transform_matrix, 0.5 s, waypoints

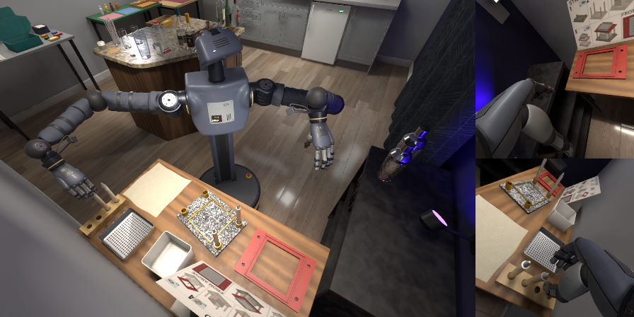R 366 -599 208, 0 0 -100, 68 73 -1, 36, tips 15 22 124, 21 72 125, 4 72 125, -13 73 121, -27 75 109. L 478 305 315, 0 0 -100, -100 0 0, 96, tips 15 12 123, 21 -106 124, 4 -106 125, -12 -107 122, -28 -104 102. Base. Camera 972 -70 950, -65 11 -75, 19 98 -2
right matrix: -0.730 0.684 -0.004 0.366 0.684 0.730 -0.004 -0.599 0.001 -0.006 -1.000 0.208; gripper: 0.036; thumb: 0.015 0.022 0.124; index: 0.021 0.072 0.125; middle: 0.004 0.072 0.125; ring: -0.013 0.073 0.121; little: -0.027 0.075 0.109
left matrix: 0.001 -1.000 0.000 0.478 -1.000 -0.001 0.000 0.305 0.000 0.000 -1.000 0.315; gripper: 0.096; thumb: 0.015 0.012 0.123; index: 0.021 -0.106 0.124; middle: 0.004 -0.106 0.125; ring: -0.012 -0.107 0.122; little: -0.028 -0.104 0.102
base: 0.000 0.000 0.000

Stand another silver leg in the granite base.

right matrix: -0.730 0.684 -0.003 0.366 0.684 0.730 -0.004 -0.599 0.000 -0.005 -1.000 0.156; index: 0.021 0.073 0.125
